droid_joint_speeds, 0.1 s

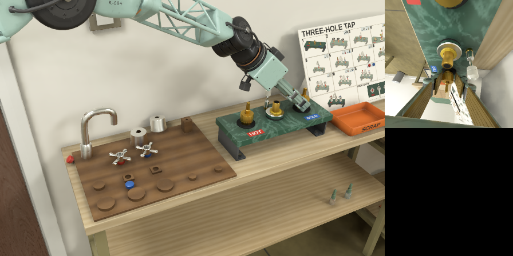R joints -13 77 43 -39 20 49, 1319 220 108, 72 -6 -70, 8 100 0, 43. Torso joints 212. Camera 588 -576 720, 35 74 -57, 91 -42 1

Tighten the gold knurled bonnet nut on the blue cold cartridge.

[0.02, 0.17, -0.41, 0.38, 0.19, -0.42, 0.76, 0.000]
